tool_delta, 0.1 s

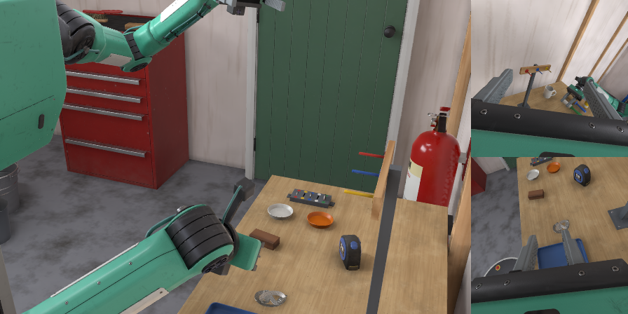R 13 521 708, 28 61 74, 90 9 -42, 38. L 48 177 1127, 42 7 -90, -89 -15 -43, 110. Camera 1563, 0 44 90, 100 -1 0

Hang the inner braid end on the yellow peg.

R495510553503489492500 L500500500500500500500
